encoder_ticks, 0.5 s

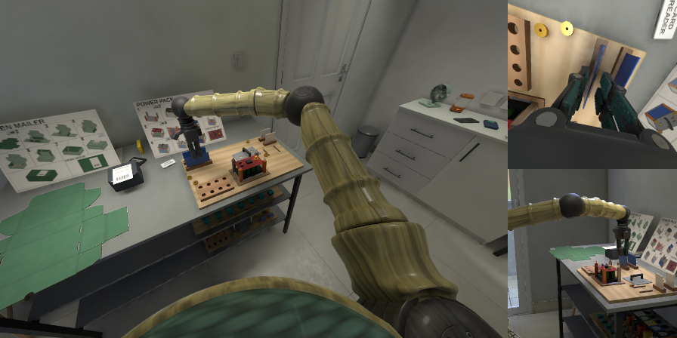R joints 103 14 72 73 106 80 -46, 866 65 108, 0 0 -100, 98 22 0, 22. Torso joints 563. Camera 131 -24 618, 71 -21 -67, -28 -96 0
3216,2203,2871,2882,3256,2957,1519,22,563

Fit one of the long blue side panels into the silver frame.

3211,2203,2869,2882,3253,2951,1519,0,563
